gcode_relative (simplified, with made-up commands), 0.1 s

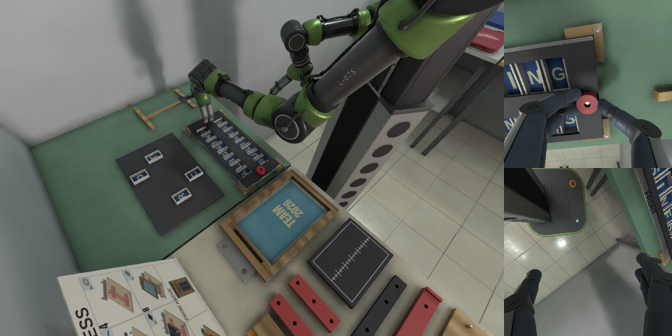R 81 -223 956, 22 0 -98, 98 0 22, 126, tips 0 -75 146, 12 74 147, -12 74 147. L 414 -238 887, -1 1 -100, 29 -96 -1, 19, tips 0 20 144, 12 -17 146, -12 -16 145. Base. Camera 388 499 1534, -14 -57 -81, -98 19 4

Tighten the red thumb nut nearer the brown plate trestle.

T2 G91 G1 X0.0 Y0.2 Z0.5 A0.0 B0.0 C-5.0 S3.9
